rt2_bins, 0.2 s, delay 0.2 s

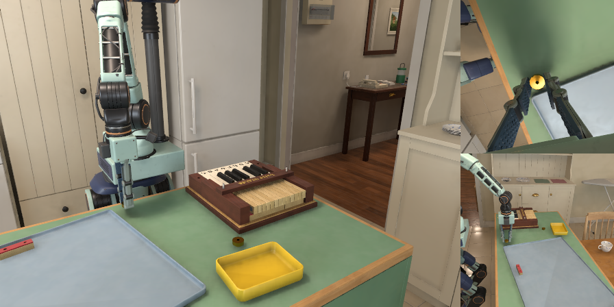R 370 -143 46, -1 1 -100, 100 0 -1, 27. Base. Camera 1254 -379 472, -79 52 -32, 55 84 0

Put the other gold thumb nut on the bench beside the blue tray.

0 128 127 126 128 128 127 223 128 128 128
